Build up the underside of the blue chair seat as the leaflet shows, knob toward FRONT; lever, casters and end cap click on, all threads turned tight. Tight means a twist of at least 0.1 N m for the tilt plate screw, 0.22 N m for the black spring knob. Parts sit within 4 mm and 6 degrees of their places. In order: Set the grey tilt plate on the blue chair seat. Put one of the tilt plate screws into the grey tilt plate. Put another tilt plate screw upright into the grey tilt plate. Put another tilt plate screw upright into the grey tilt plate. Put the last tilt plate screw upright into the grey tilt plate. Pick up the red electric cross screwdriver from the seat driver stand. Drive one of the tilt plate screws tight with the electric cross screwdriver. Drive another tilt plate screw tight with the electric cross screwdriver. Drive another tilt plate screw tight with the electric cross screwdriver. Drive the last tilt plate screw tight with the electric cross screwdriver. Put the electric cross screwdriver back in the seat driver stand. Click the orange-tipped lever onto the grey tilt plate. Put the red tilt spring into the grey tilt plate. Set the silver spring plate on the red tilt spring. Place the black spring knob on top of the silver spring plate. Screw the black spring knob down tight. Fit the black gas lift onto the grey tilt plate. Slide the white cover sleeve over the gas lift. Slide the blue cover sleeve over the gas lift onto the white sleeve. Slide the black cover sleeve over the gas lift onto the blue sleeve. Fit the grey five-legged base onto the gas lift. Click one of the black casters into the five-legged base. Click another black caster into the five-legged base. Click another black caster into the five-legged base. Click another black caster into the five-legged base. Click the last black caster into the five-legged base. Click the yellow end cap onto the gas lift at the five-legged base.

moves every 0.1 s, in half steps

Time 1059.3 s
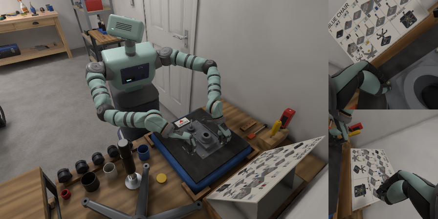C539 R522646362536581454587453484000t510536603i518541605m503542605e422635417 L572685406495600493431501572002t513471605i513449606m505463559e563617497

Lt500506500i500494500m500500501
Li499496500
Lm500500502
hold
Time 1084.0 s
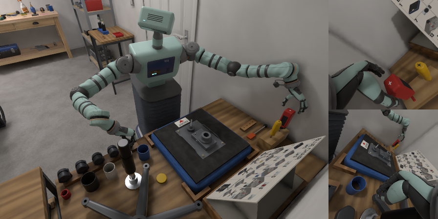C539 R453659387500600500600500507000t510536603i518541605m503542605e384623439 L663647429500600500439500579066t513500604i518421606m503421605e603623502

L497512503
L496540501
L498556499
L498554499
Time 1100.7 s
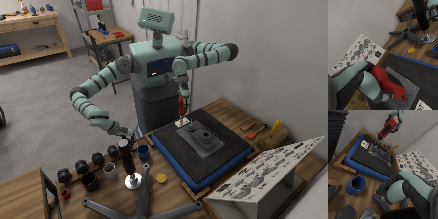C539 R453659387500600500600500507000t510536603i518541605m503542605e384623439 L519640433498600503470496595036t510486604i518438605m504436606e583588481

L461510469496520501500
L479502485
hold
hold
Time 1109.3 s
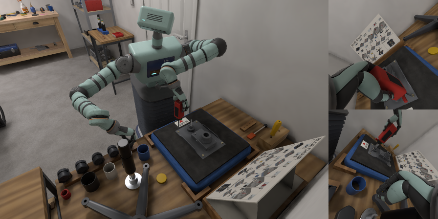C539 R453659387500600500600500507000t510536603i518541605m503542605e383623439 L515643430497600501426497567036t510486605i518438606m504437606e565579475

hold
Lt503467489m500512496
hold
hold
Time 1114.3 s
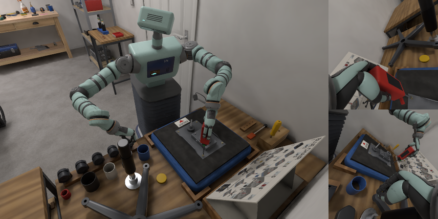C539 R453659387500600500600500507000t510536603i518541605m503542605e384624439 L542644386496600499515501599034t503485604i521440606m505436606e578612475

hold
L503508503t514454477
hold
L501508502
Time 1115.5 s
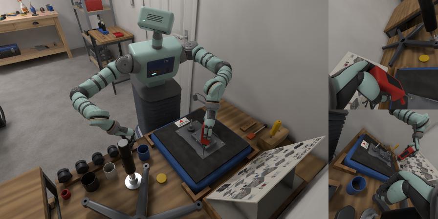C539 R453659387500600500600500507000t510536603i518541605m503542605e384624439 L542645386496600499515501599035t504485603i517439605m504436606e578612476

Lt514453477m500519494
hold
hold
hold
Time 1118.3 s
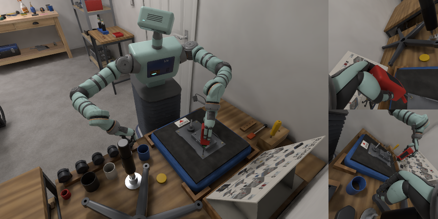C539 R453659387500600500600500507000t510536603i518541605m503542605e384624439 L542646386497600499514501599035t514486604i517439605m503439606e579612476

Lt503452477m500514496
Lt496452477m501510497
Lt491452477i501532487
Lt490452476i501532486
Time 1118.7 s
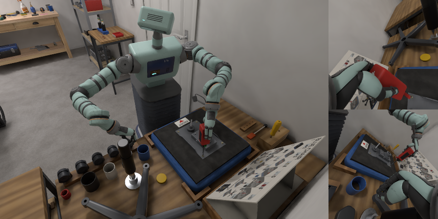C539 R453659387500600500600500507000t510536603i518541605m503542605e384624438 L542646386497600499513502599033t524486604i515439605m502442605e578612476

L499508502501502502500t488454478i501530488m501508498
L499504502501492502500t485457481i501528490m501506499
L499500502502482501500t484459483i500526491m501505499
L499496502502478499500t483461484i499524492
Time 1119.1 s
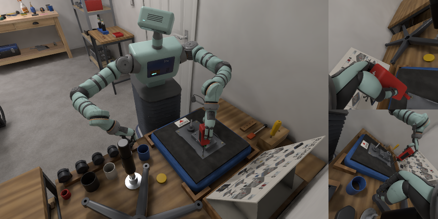C539 R453659387500600500600500507000t510536603i518541605m503542605e384624439 L542646386497600499502501600035t521486604i519438605m503441606e578611475

L499496502500478500500t484462485i498523492
L501494502501476502500t486463486i499522493m501507498
L502492501500476500500t488464487
L503490503500478500500t491465488
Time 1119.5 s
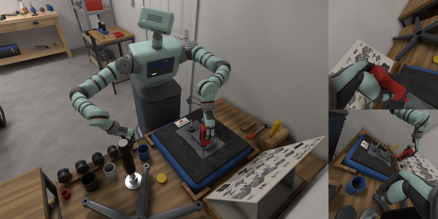C539 R453659387500600500600500507000t510536603i518541605m503542605e384623439 L542646386497600499481501598036t511487604i520438605m504438606e576609474

L501486504500480500500t492466488i499520494
L501486504498486501500i498519494
L501484504498492501500
L502484506500492500500t496467489m501511497
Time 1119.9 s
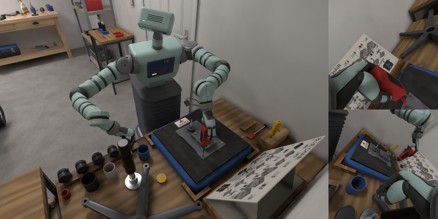C539 R453659387500600500600500507000t510536603i518541605m503542605e383623439 L542645385497600498468501595036t506486604i520439605m504437606e575608473

L499486504500492500500
L499484504500490500500
L500484506500490500500
hold
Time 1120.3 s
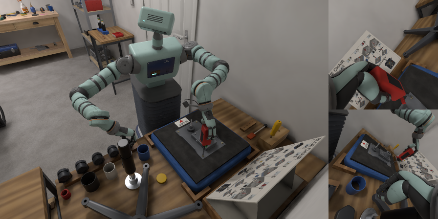C539 R453659387500600500600500507000t510536603i518541605m503542605e383623439 L542645385498600498459501591035t503485604i520439605m505436607e573607472

Lt501469490
hold
hold
L500486506499496498500t512468491i497520494m498515495
L500486506498490499500
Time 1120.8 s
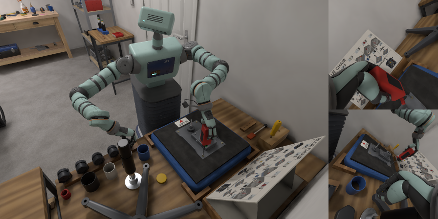C539 R453659387500600500600500507000t510536603i518541605m503542605e383623439 L542645385498600498457501590035t503485604i519439605m505436607e572607472

L500486506498488501500
L502498506502488499500
L502500501502490499500t504467490m501512496
L502500501500490500500
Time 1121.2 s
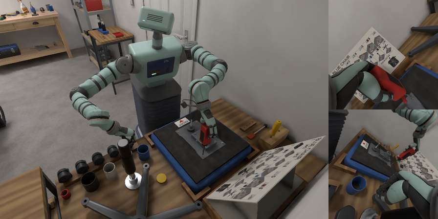C539 R453660387500600500600500507000t510536603i518541605m503542605e384623439 L542644385499600497448502585036t509487604i518439605m504437606e570606471

L501496504500490500500t501467489
L500494506500490500500
hold
L501494504
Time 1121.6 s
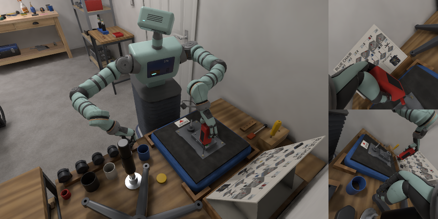C539 R453659387500600500600500507000t510536603i518541605m503542605e383623439 L542644385499600497443502582036t504486604i518439605m504436606e569606471

hold
hold
L501488504
L501480504
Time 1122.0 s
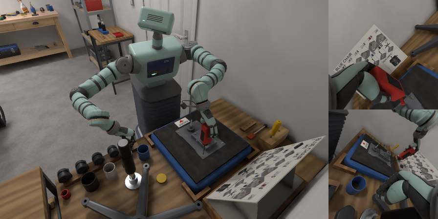C539 R453659387500600500600500507000t510536603i518541605m503542605e384623439 L542644385499600497443501582035t503485604i518439605m505436606e569606471

L499472504t506468490i500519494
L502470506
L517470508500504500500
L536468511500512500500
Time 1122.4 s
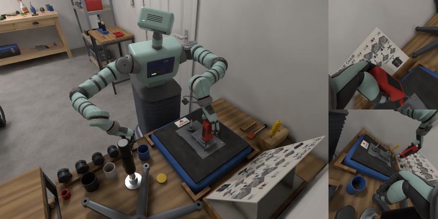C539 R453659387500600500600500507000t510536603i518541605m503542605e384623439 L545638386499600497446502584035t501485603i520440605m505436606e570603471

L556472516501522502500
L570478522501530504500
L570484529501534504500e567508540
L561490533501534502500e561510543
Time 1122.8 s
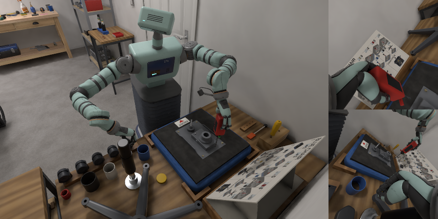C539 R453659387500600500600500507000t510536603i518541605m503542605e383623439 L559635391496600498467500594035t500485603i520440605m505436606e584604479

L552498538499534502500e555518543
L547506543499534502500e551524544
L549514551501534502500t510469491m499514496e550528549
L548520553499532502500e550530553
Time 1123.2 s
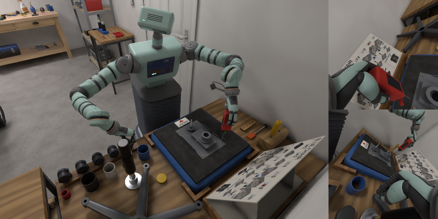C539 R453659387500600500600500507000t510536603i518541605m503542605e384623439 L570637401495600498492501600035t501485603i520440605m505436606e597608490

L531520546498524501500e537524544
L511514534498514499500
L501504520
L498496509500502500500
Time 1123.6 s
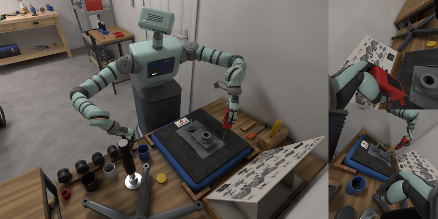C539 R453659387500600500600500507000t510536603i518541605m503542605e383623439 L572641406495600497502503600035t502485603i520440605m505436606e603612498

hold
hold
L501502502
L501508502
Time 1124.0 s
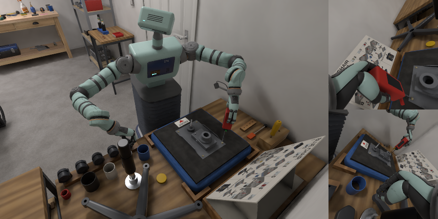C539 R453659387500600500600500507000t510536603i518541605m503542605e384623439 L572641406495600497502503600035t502485603i520440605m505436606e603612498

L501508502
L501506502
L501504502
L499504502
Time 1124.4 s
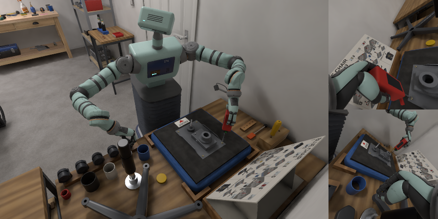C539 R453659387500600500600500507000t510536603i518541605m503542605e383623439 L572644406495600497502503600035t502485603i520440605m505436606e603614498

L499502504
hold
hold
hold
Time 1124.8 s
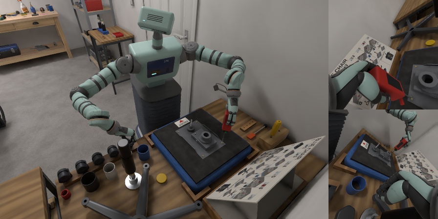C539 R453659387500600500600500507000t510536603i518541605m503542605e384624439 L572644406495600497502503600035t502485603i520440605m505436606e603614499

L501502502t512457482i497526490m499518494
L501504502t513454479i497528488m499520494
L501506502i496528488
L501508504t515454479
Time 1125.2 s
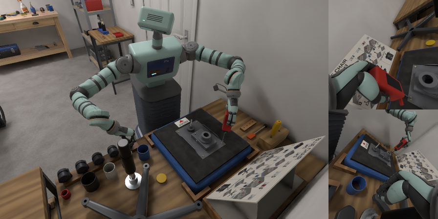C539 R453659387500600500600500507000t510536603i518541605m503542605e384624439 L572644406495600497502503600034t500484603i520441605m505435606e603614498

L503508503i498529488
L502508501i495528488m498521493
hold
L501510504
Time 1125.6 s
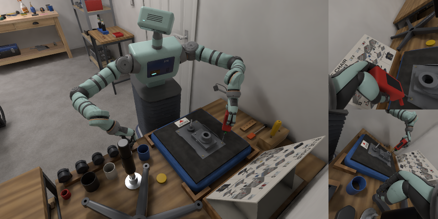C539 R453659387500600500600500507000t510536603i518541605m503542605e384624439 L572645406495600497502504600034t500484603i520441605m504435606e603614498

hold
L503508503
L502508501
hold
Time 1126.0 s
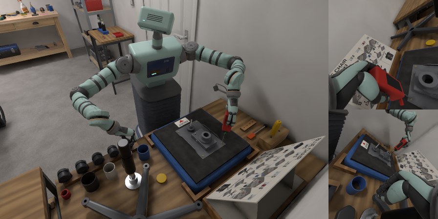C539 R453659387500600500600500507000t510536603i518541605m503542605e384624438 L572645406495600497502504600034t500484603i520441605m504435606e603615498

L501510504
Lt516454478
hold
hold
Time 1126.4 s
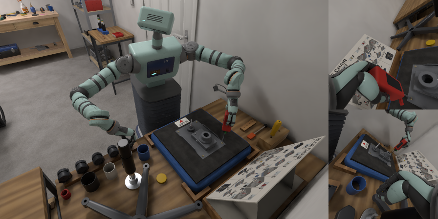C539 R453659387500600500600500507000t510536603i518541605m503542605e384624438 L572645406495600497502504600034t500484603i520441605m504435606e603615498

hold
hold
hold
L502510501
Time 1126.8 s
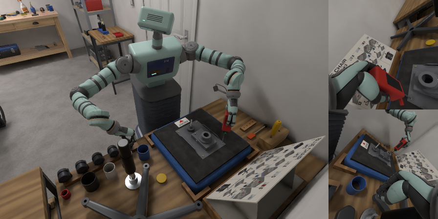C539 R453659387500600500600500507000t510536603i518541605m503542605e384624438 L572645406495600497502504600034t501484603i520441605m504435606e603615498

hold
Lt517454478i496529487
hold
L501510504
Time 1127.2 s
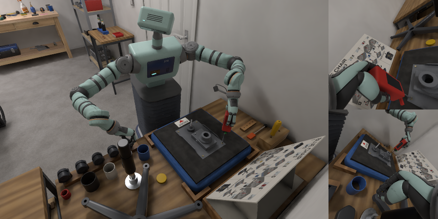C539 R453659387500600500600500507000t510536603i518541605m503542605e384624439 L572645406495600497502503600034t501484603i521441605m504435606e603615498

hold
hold
L501510502
hold
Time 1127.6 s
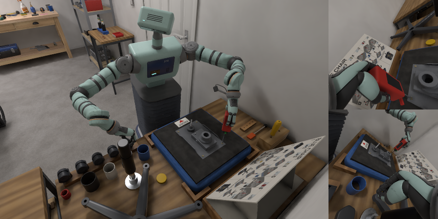C539 R453659387500600500600500507000t510536603i518541605m503542605e384624438 L572646406495600497502503600034t502484603i521441605m504436606e603615498

L501510504
hold
hold
L501510502
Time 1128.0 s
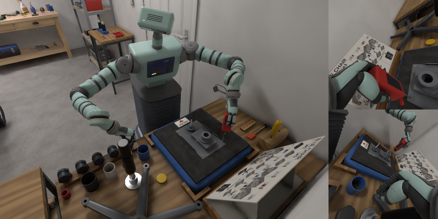C539 R453659387500600500600500507000t510536603i518541605m503542605e384624438 L572646406495600497502504600034t502484603i521441605m504436606e603615498

hold
hold
hold
hold
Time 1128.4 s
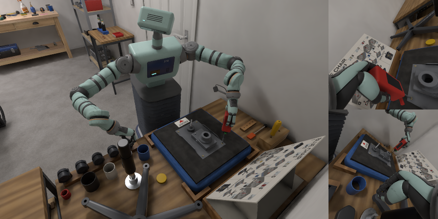C539 R453659387500600500600500507000t510536603i518541605m503542605e384624438 L572646406495600497502503600034t502485603i521440605m504436606e603615498

L501510504
Lm500519494
hold
Lt506452476i497531486m501516495
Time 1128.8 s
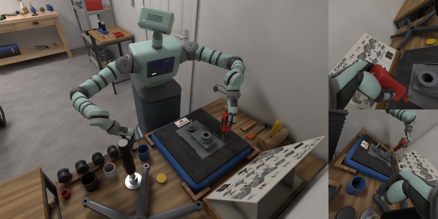C539 R453659387500600500600500507000t510536603i518541605m503542605e384624438 L572646406495600497501503600035t517487605i519439605m503440605e603615498

Lt501452477m501514496
Lt496451476m501511497
L498510501t492452476m502510497
Lt490452476
hold
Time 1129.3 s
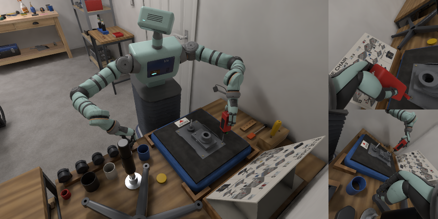C539 R453659387500600500600500507000t510536603i518541605m503542605e384624438 L573646406495600496500504600034t521486604i516438605m503441605e603615499

Lt489452476
L498512501
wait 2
L498506501502492501500t488455480i501529489m502509498
L498502501502478501500t486458482i501527490m502508498
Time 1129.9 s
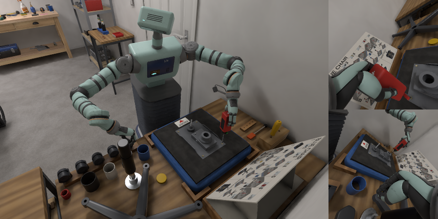C539 R453659387500600500600500507000t510536603i518541605m503542605e384624438 L572646406495600497495503600035t519486605i516438605m504441605e603614498

L498500501500472500500t486460484i501525492m502508498
L500498500500472500500t487462485i501524492m501508498
L501496502500472500500t489463486
L501494502500472500500t491465487i500523493
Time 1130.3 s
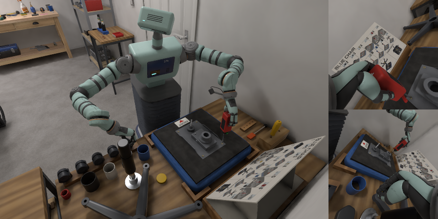C539 R453659387500600500600500507000t510536603i518541605m503542605e384624439 L572646406496600496471502596036t510486604i519438605m505438606e601612496

L501492502500472500500i499522493
L501488504499476498500t495467488i498520494
L501488504498484499500
L499486504498488501500t498469489
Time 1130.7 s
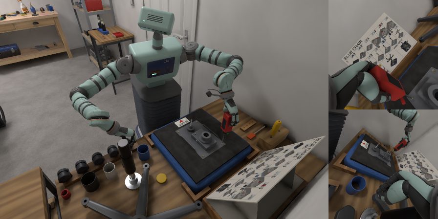C539 R453659387500600500600500507000t510536603i518541605m503542605e383623439 L573646405497600495452503588035t503485603i519439605m505436607e600610494

L499486504500490500500t499469490m500513496
L499486504500492500500t500470490
L500486506500492500500
L500486506500490500500
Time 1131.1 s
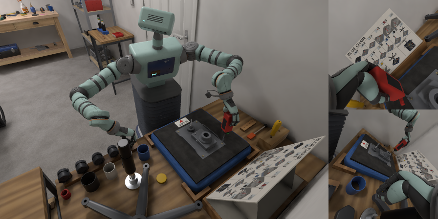C539 R453659387500600500600500507000t510536603i518541605m503542605e383623439 L573645405498600495444503583034t499484603i519440605m506436607e599609492

hold
hold
hold
L499486504502494499500
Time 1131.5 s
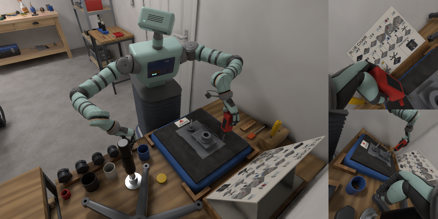C539 R453659387500600500600500507000t510536603i518541605m503542605e383623439 L573645405498600495442503581034t498484602i519440605m506436607e598609492

L499486504501488498500
L499486504499488498500t505471492i498517495
L500486506500488500500
L500496506502488499500t511472493m498514496
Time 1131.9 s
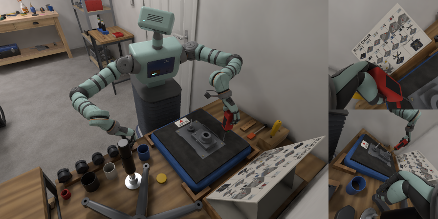C539 R453659387500600500600500507000t510536603i518541605m503542605e383623439 L572644406499600494434504575032t493483601i519442605m507436607e597608490

L501500502502490499500
L500500500502490499500t513472494
L501498502502490499500
L501494504500494500500t514471493
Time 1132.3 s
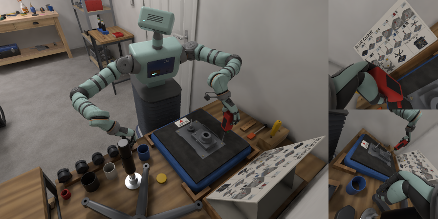C539 R453660387500600500600500507000t510536603i518541605m503542605e384624439 L572645405500600495428503570033t495484602i519442605m506436607e595607488

hold
hold
L501496504t513470492
hold
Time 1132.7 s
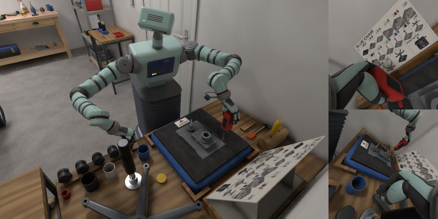C539 R453659387500600500600500507000t510536603i518541605m503542605e383623439 L573644405500600495428503569034t497485602i519441605m506436607e595607488

L499488504
L499480504t513469492i498517494
L501472504
L501468504
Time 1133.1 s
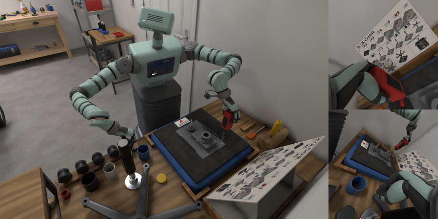C539 R453659387500600500600500507000t510536603i518541605m503542605e383623439 L573642406500600495428503569035t501485603i519440605m505436607e595606488

L501472502
L501480502
L499488504
hold
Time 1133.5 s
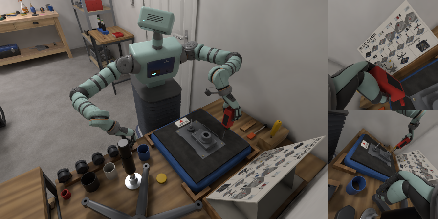C539 R453659387500600500600500507000t510536603i518541605m503542605e383623439 L573638405500600495428503569035t502486603i519440605m505436606e595604488

hold
hold
Le495518495
L499494502e491546490
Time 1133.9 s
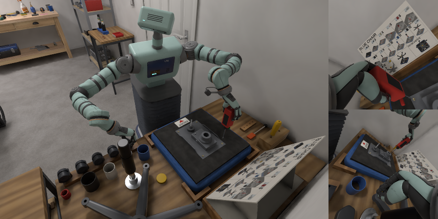C539 R453659387500600500600500507000t510536603i518541605m503542605e384623439 L572638405500600495428503569035t502486603i519440605m505436606e595605488

Le484566488
Le477574485
Le471572485
Le465572485
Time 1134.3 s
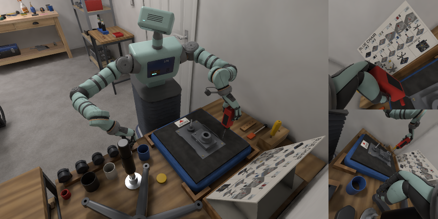C539 R453659387500600500600500507000t510536603i518541605m503542605e384623439 L572638405499600495428503569035t502486603i519440605m505436606e591620486

Le458566484
Le466546489
hold
hold
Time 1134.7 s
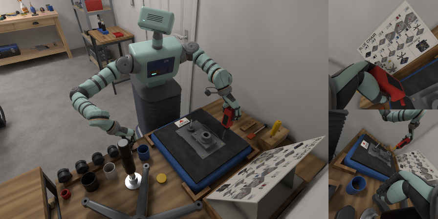C539 R453659387500600500600500507000t510536603i518541605m503542605e384623439 L573638405499600495428503569035t502486603i519440605m505436606e585630484

hold
L521478494499498498500
L545462484
L564448476499498496500
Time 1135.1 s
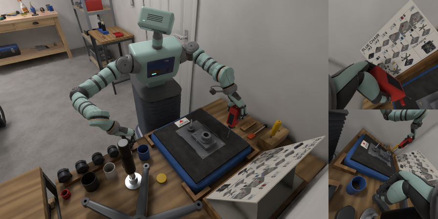C539 R453659387500600500600500507000t510536603i518541605m503542605e384623439 L579633402501600495427504568035t502486603i519440605m505436606e585627483

L578440473497496495500
L585440477496496493500
L588444482496496493500
L594450489497496495500
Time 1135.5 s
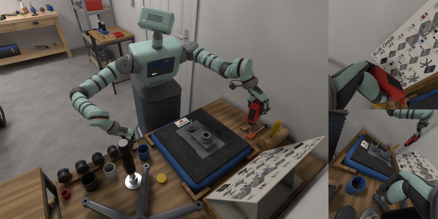C539 R453659387500600500600500507000t510536603i518541605m503542605e383623439 L596623397505600494425508566035t503486604i519440605m505436606e587615482

L599456498497494495500
L602464510496494493500
L602474518496496493500
L604486526497496495500
